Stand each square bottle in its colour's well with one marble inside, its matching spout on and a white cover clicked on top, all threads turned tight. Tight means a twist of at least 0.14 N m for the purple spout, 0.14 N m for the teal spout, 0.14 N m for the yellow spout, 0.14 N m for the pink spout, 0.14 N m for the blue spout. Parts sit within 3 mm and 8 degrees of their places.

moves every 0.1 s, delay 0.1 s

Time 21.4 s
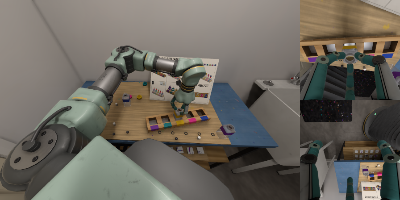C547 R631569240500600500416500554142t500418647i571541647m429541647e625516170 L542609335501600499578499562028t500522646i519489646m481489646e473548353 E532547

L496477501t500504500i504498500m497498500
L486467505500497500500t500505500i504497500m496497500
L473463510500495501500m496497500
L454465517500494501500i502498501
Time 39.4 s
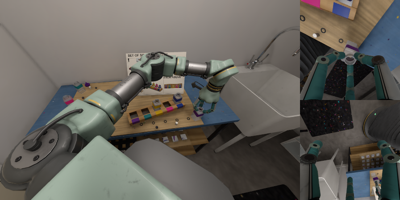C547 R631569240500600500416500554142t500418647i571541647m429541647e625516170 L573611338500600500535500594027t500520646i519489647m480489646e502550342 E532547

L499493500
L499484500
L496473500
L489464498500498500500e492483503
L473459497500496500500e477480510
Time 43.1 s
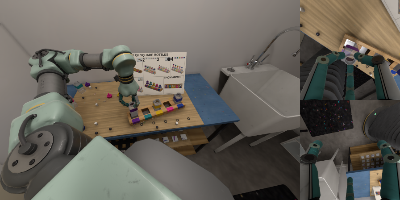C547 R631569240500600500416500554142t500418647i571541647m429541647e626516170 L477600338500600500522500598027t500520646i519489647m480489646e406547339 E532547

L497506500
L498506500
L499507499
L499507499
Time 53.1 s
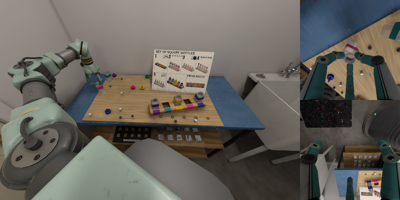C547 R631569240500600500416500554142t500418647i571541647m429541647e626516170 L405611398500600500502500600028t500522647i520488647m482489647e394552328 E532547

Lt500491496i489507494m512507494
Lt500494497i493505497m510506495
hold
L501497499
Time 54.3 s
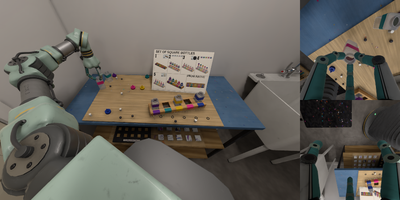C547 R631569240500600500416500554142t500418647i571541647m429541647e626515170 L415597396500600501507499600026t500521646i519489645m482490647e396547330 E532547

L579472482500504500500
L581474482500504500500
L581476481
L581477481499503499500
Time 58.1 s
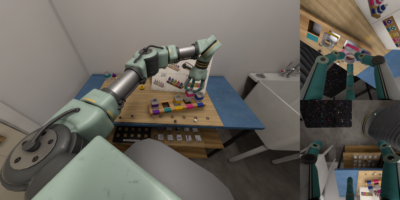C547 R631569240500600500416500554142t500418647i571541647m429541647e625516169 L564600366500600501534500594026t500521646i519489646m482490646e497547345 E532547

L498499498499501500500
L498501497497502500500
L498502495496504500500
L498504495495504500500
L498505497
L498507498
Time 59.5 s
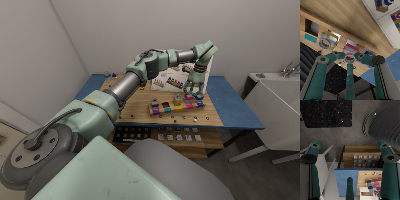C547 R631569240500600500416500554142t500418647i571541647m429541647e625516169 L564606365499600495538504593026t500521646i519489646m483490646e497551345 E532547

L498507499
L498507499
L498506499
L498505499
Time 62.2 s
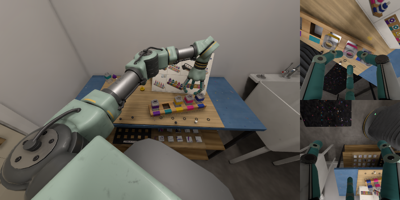C547 R630570241499600501416499554142t500418647i571541647m429541647e625516171 L563600366499600496538504593041t500529646i525486647m475486646e496549346 E532547

B535543500
B532540499
B525531499
B514517500
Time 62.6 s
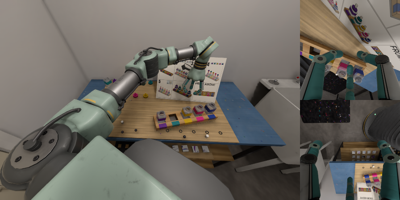C548 R631569239500600499416501554142t500418647i571541647m429541647e627515165 L564602364500600494537505593041t500529646i525486647m475486646e498549340 E532547

hold
hold
L501497496501500500500
hold
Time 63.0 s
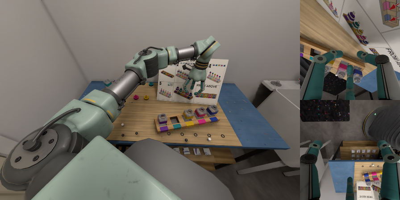C547 R631569239500600501416500554142t500418647i571541647m429541647e625517169 L564600364500600496538504592041t500529646i525486647m475486646e496548346 E532547

hold
hold
hold
hold
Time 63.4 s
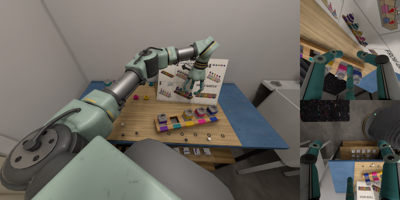C547 R631569239500600500416500554142t500418647i571541647m429541647e625516169 L564601365500600495538504593041t500529646i525486647m475486646e497549344 E532547

hold
hold
hold
hold
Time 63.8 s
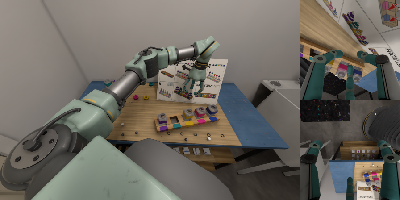C547 R631569240500600500416500554142t500418647i571541647m429541647e625516170 L564601365500600496538504593041t500529646i525486647m475486646e497549345 E532547

L491486502500497500500
L482474504501495500500
L462467510501493500500
L442470515501493500500
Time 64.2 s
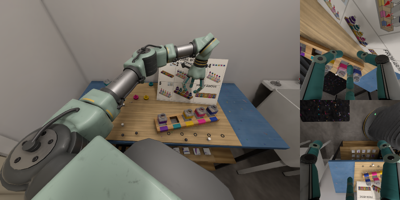C547 R631569240500600500416500554142t500418647i571541647m429541647e625516169 L560595366500600497534503594041t500529646i525486647m475486646e492545347 E532547

L426476520500494500500
L418481522500495500500
L416485523500495500500
L416488523500496500500
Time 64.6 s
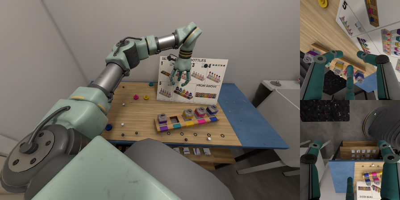C547 R631569240500600500416500554142t500418647i571541647m429541647e625516169 L540589372500600497529503596041t500529646i525486647m475486646e476542352 E532547

L416490523500496501500
L415491523500496501500e432499499
L415494524500495501500
L415496524500495500500
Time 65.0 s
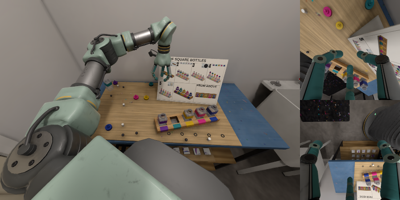C547 R631569239500600500416500554142t500418647i571541647m429541647e625516169 L514587379500600498524502597041t500529646i525486647m475486646e453540353 E532547

L415499524501496500500
L415501524501496500500
L415503523501496501500
L415505523500496501500
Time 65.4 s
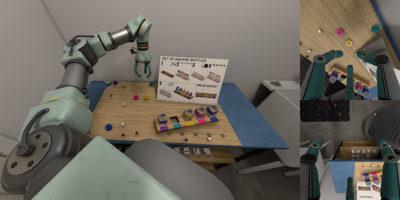C547 R631569240500600500416500554142t500418647i571541647m429541647e625516169 L489586387500600498520502598041t500529646i525486647m475486646e433541350 E532547

L416507523500496500500
L416509523500495500500
L417511523501495500500
L417512523501495501500
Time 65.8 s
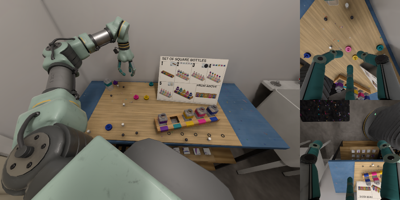C547 R631569240500600500416500554142t500418647i571541647m429541647e626516169 L463589395501600498515502599041t500529646i525486647m475486646e418542344 E532547

L417514523501496501500
L417516523501496501500
L420520522501495500500
L426523520501494500500
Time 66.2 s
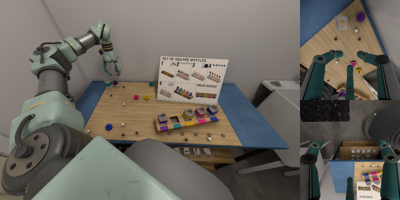C547 R631569240500600500416500554142t500418647i571541647m429541647e626516169 L434594403500600499510501600041t500529646i525486647m475486646e408544339 E532547

L443528515501493500500
L462530510501493501500
L481523504
L492513501501497501500
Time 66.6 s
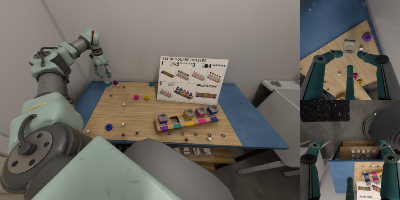C547 R631569240500600500416500554142t500418647i571541647m429541647e626516169 L420603407501600499503501600041t500529646i525486647m475486646e407547338 E532547

hold
hold
hold
hold
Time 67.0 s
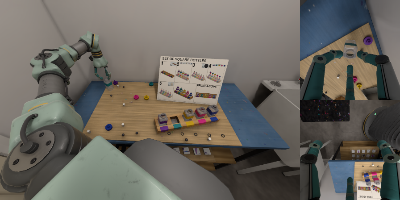C547 R631569240500600500416500554142t500418647i571541647m429541647e626516169 L419605408500600500502500600041t500529646i525486647m475486646e406549338 E532547

hold
hold
L502498498
hold
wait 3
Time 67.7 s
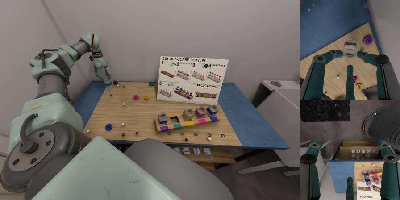C547 R631569240500600500416500554142t500418647i571541647m429541647e626516169 L419605408500600500502500600041t500529646i525486647m475486646e406549338 E532547

L499504499
L498509500
L498514500
L499515500501500500500
L500513499
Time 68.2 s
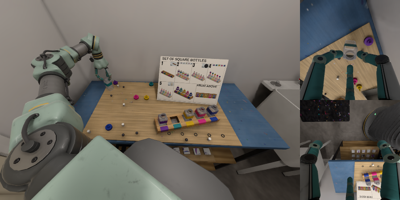C547 R631569240500600500416500554142t500418647i571541647m429541647e626516169 L419609408500600500502500600041t500529646i525486647m475486646e406550338 E532547

L500510499
hold
hold
hold
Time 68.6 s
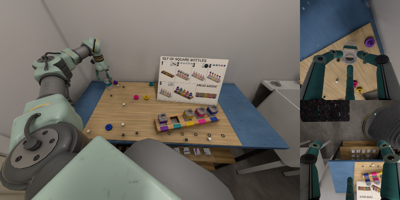C547 R631569240500600500416500554142t500418647i571541647m429541647e626516169 L419611408500600500502500600041t500529646i525486647m475486646e406551338 E532547

hold
Lt500496500i496502500m503502500
Lt500495500i495502500m504502500
Li495502500m504502500
Lt500495500i495503500m504502500
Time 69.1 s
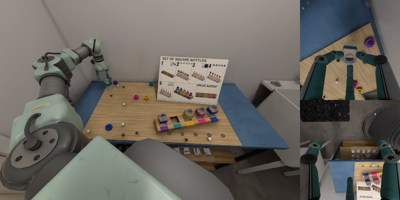C547 R631569240500600500416500554142t500418647i571541647m429541647e626516169 L419612408500600500502500600034t500525646i522487647m478487646e406551338 E532547

Lt500495500i496503500m504502500
Lm504502500
Lt500498499i495503498m504503498
Lt500494497i489505495m509506495
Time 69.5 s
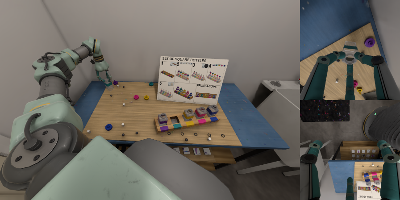C547 R631569240500600500416500554142t500418647i571541647m429541647e626516169 L419611408500600500502500600028t500521647i519489647m480488647e406551338 E532547

Lt500491495i486507492m513508493
Li486507492
L500497499t500491496m514508493
L500489499
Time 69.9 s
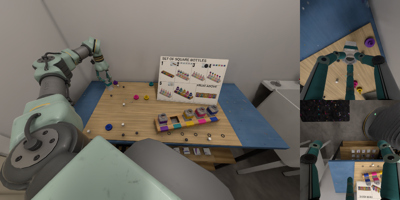C547 R631569240500600500416500554142t500418647i571541647m429541647e626516169 L419612408500600500502500600027t500521646i519490647m480489647e406551338 E532547

L501479498500501500500
L505468495500503500500
L512461491500506500500
L529460481500509500500
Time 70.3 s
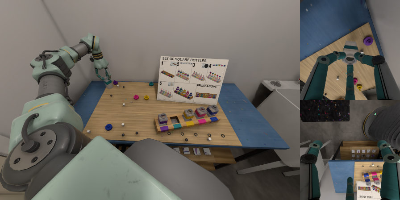C547 R631569240500600500416500554142t500418647i571541647m429541647e626516169 L420604407500600500504500600027t500521646i519490646m480489647e406549338 E532547

L546462471500511500500
L561466463500511500500
L568469459500511500500
L571472458499510500500
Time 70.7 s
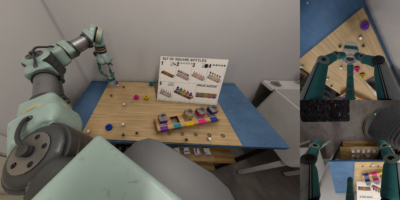C547 R631569240500600500416500554142t500418647i571541647m429541647e626516169 L436594398500600501515499599027t500521646i519490646m480489647e403545336 E532547

L573475458499510500500
L575477459499509500500
L576479460499510500500
L576480461500510500500
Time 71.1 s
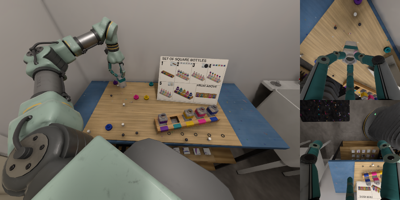C547 R631569240500600500416500554142t500418647i571541647m429541647e626516170 L459586386499600501526500597027t500521646i519490646m480489647e408542339 E532547

L577482462500510499500
L577484461500510499500
L577487461499510499500
L576490458499511500500
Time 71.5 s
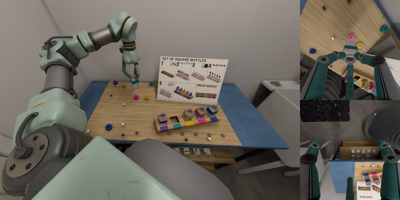C547 R631569240500600500416500554142t500418647i571541647m429541647e626516169 L483581374500600501536499593027t500521646i519490646m480489647e420540345 E532547

L574493456499510500500
L572496452500510500500
L569500448500510499500
L566503444500510499500
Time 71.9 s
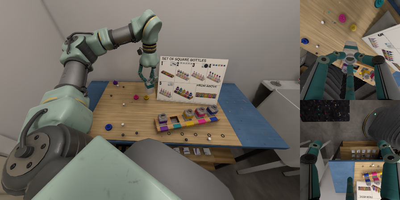C547 R631569240500600500416500554142t500418647i571541647m429541647e625516169 L505580361499600501546500589027t500521646i519490646m480489647e438538351 E532547

L563507441500510499500
L560511439499510499500
L557516439499511500500
L551526443499511500500
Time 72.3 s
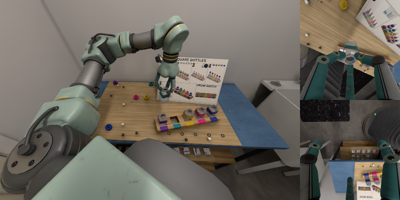C547 R631569240500600500416500554142t500418647i571541647m429541647e625516169 L523583345500600501554500584027t500521646i519490646m480489647e452539353 E532547

L543536450500512500500
L529542465500511499500
L516541480500509499500
L505530492499506499500
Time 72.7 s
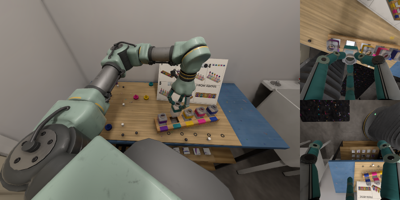C547 R631569240500600500416500554142t500418647i571541647m429541647e625516170 L536595330499600501565500576027t500521646i519490646m480489647e471548353 E532547

hold
hold
hold
hold
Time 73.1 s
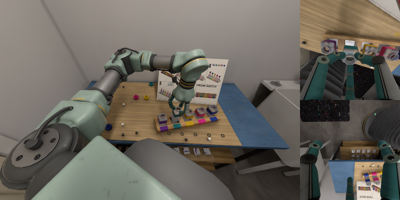C547 R631569240500600500416500553142t500418647i571541647m429541647e625516169 L537600329500600500567500574027t500521646i519490646m480489647e472551353 E532547

hold
hold
L497499500
L497499501
hold
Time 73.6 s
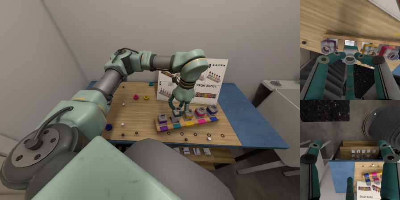C547 R631569240500600500416500554142t500418647i571541647m429541647e625516169 L537600329500600500567500574027t500521646i519490646m480489647e471551353 E532547

hold
hold
hold
L498501500498500500500
L497503500496499501500
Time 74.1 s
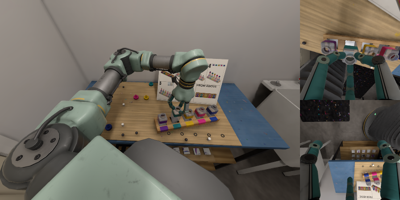C547 R631569240500600500416500554142t500418647i571541647m429541647e625516169 L537600330500600500567500574027t500521646i519490646m480489647e471551353 E532547

L497506500
L498507500
L499507499
L499507499
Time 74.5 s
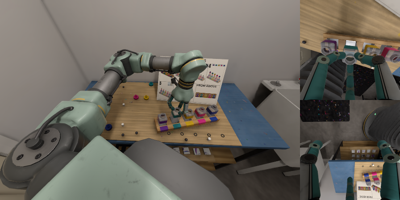C547 R631569240500600500416500554142t500418647i571541647m429541647e625516169 L536602329499600496566504575027t500521646i519490646m480489647e471553353 E532547

L499507499
L499507500e502511499
L498507500e502510499
L498507500
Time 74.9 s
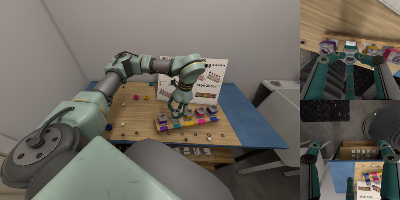C547 R631569240500600500416500554142t500418647i571541647m429541647e625516169 L536605329499600496566504575027t500521646i519490646m480489647e471556353 E532547

L498507500
L498507499
L499507499
L499507499
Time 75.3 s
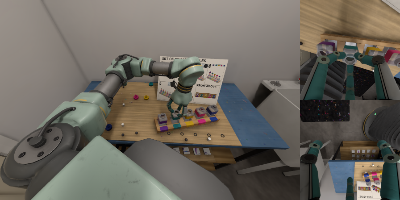C547 R631569240500600500416500554142t500418647i571541647m429541647e625516169 L536607329499600496566504575027t500521646i519490646m480489647e471558353 E532547

L499507500
L499506500
hold
hold
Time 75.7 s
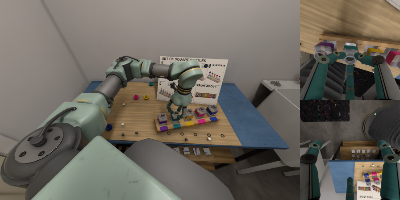C547 R631569240500600500416500554142t500418647i571541647m429541647e625516169 L536609329499600496566504575027t500521646i519490646m480489647e471559353 E532547

hold
L498500500
hold
Lt500493497i488506494m512507494
L498499499t500498499i495502497m506503497
L498498499t500505500i503498499m499499499
Lt500507501i506496500m496497500
L499491500t500508501i506496501m495496500
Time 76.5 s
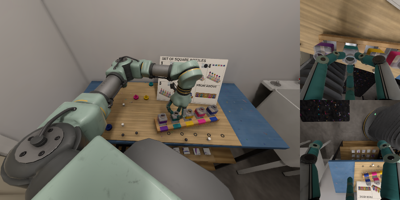C547 R631569240500600500416500554142t500418647i571541647m429541647e625516170 L536609329499600496566504575032t500524646i521489646m479488646e470559353 E532547

L499482499500501500500t500505501m496497501
L503475491500503500500t500502500m498499500
L510474477501506499500
L519487460502507499500t500499500i499500500
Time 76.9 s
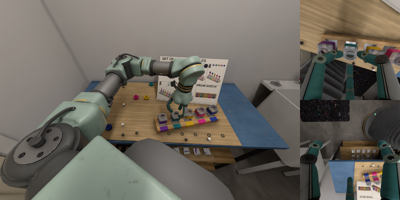C547 R631569240500600500416500554142t500418647i571541647m429541647e625516169 L537605328499600496567504574041t500529646i525486647m475486646e471557353 E532547

L526509447502507499500
L528533443502507500500
L526552446501507500500
L520557457501506499500
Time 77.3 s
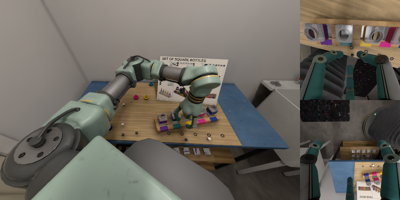C547 R631569240500600500416500554142t500418647i571541647m429541647e625516170 L545608314499600499573502568040t500528646i524486647m475486646e483557350 E532547

L512554470501506499500
L506541482501505499500
L502524491i501500500
L500510496501502499500
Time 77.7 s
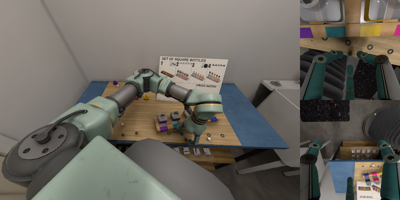C547 R631569240500600500416500554142t500418647i571541647m429541647e625516170 L549625304499600500577501563040t500528647i524486647m475486646e493570345 E532547

hold
hold
hold
L498504499t500496500i496502500m503502500
L498510498t500495500m504502500
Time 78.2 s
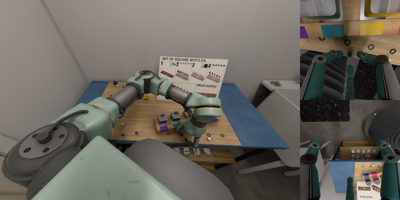C547 R631569240500600500416500554142t500418647i571541647m429541647e625516170 L549626304500600501578500563040t500528647i525486647m475486646e493571345 E532547

L498515498499500500500t500495500i496502500e498516497
L499517498i497502500m504502500
L499514499t500497499i495503498m504502499
L499511499t500499500i498501500m502501500
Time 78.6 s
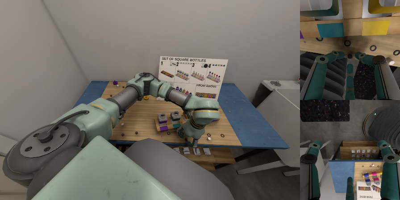C547 R631569240500600500416500554142t500418647i571541647m429541647e625516170 L549629303500600500578500563031t500523646i521488647m479488646e493574344 E532547

Lt500497499i496502499m503502499
Lt500501501i501499501m500500501
hold
hold
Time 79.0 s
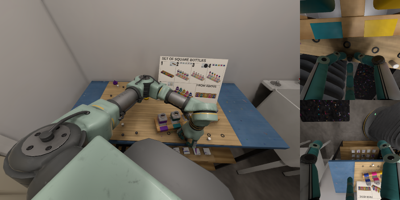C547 R631569240500600500416500554142t500418647i571541647m429541647e625516170 L549632303500600500578500563026t500522647i518490646m481489647e492576344 E532547

hold
Lt500494500i496502500m505503500
hold
Lt500494500i496503500m505503500
Lt500494500i496503500m505503500
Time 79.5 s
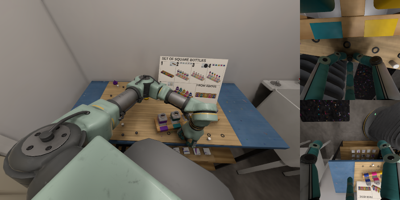C547 R631569240500600500416500554142t500418647i571541647m429541647e625516170 L549632303500600500578500563019t500517647i516491647m485491647e492576344 E532547

Li496503500
Lt500497499i497502499m503502499
Lt500494496i492504495m508505495
Lt500491495i488507493m513507492
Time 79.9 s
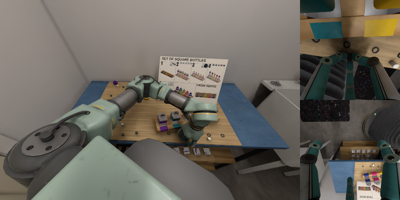C547 R631569240500600500416500554142t500418647i571541647m429541647e625516170 L549632303500600500578500563012t500513647i513493647m488493647e492576344 E532547

Li489506494m511506493
Lt500491495i488507493m512507492
L498494500t500490495m512507493
L499485500i487507493
